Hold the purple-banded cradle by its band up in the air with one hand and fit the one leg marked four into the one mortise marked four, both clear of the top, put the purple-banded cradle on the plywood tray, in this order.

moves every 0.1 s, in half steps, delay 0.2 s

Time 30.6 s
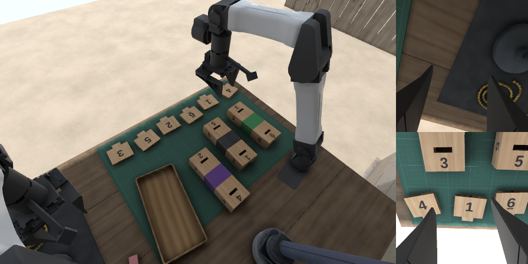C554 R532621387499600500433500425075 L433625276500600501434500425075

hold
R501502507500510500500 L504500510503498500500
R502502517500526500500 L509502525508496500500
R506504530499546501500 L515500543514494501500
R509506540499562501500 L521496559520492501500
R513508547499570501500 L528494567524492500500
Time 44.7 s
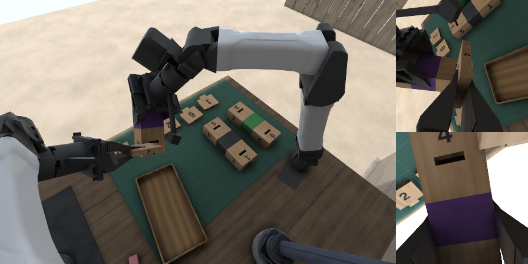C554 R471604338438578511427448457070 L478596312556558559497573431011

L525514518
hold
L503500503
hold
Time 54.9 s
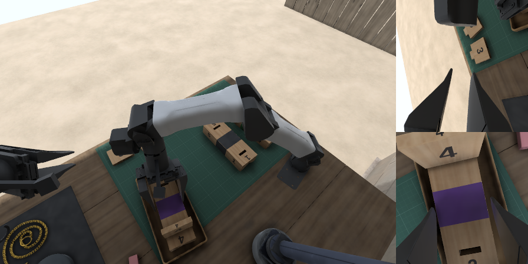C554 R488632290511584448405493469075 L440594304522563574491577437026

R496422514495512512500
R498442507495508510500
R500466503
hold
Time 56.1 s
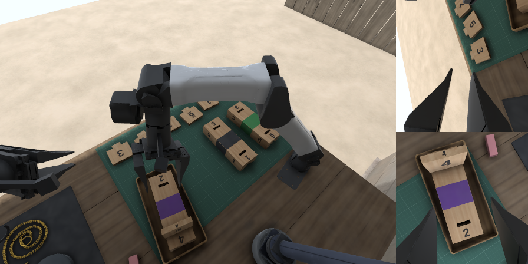C554 R486613294496583444405480477075 L439594304522563574491577437026

hold
hold
hold
hold
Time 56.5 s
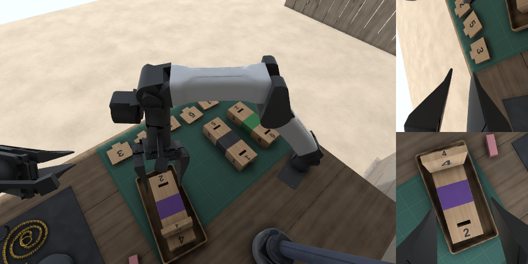C554 R486613294496583444405480477075 L439594304522563574491577437026

hold
hold
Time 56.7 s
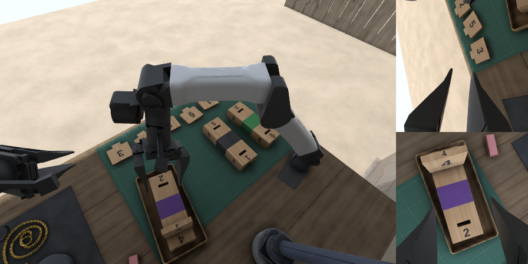C554 R486613294496583444405480477075 L439594304522563574491577437026

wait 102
L497502500
hold
hold
hold
hold
hold
hold
hold
hold
hold
hold
hold
hold
hold
hold
hold
hold
hold
hold
hold
hold
hold
hold
hold
hold
hold
hold
hold
hold
hold
hold
hold
hold
hold
hold
hold
hold
done
